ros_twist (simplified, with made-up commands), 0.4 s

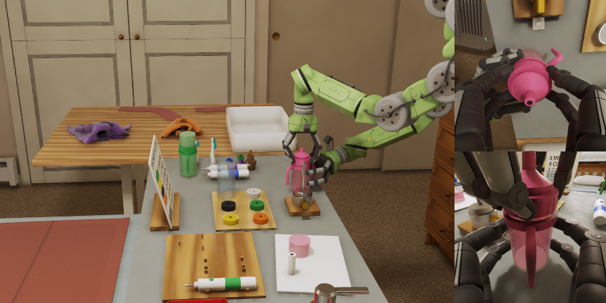R 472 -66 853, 69 71 -15, 72 -69 1, 52, tips 18 -34 146, 18 34 146, -18 34 146, -18 -34 146. L 476 -62 911, 0 0 -100, 99 17 0, 40, tips 19 27 146, 18 -29 146, -18 -29 146, -18 28 146. Base. Camera 407 1533 1517, 18 -92 -35, -98 -19 0

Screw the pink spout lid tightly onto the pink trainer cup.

right_twist: {linear: {x: 0.000, y: 0.000, z: 0.000}, angular: {x: 0.00, y: 0.00, z: 0.00}}
right_gripper: {position: 0.038}
right_thumb: {thumb_x: 0.000, thumb_y: 0.000, thumb_z: 0.000}
right_index: {index_x: 0.000, index_y: 0.000, index_z: 0.000}
right_middle: {middle_x: 0.000, middle_y: 0.000, middle_z: 0.000}
right_ring: {ring_x: 0.000, ring_y: 0.000, ring_z: 0.000}
left_twist: {linear: {x: 0.002, y: 0.000, z: -0.001}, angular: {x: -0.01, y: 0.02, z: -2.20}}
left_gripper: {position: 0.025}
left_thumb: {thumb_x: 0.000, thumb_y: 0.000, thumb_z: 0.000}
left_index: {index_x: 0.000, index_y: 0.000, index_z: 0.000}
left_middle: {middle_x: 0.000, middle_y: 0.000, middle_z: -0.002}
left_ring: {ring_x: 0.000, ring_y: 0.000, ring_z: 0.000}
cmd_vel: {linear: {x: 0.000, y: 0.000}, angular: {z: 0.000}}
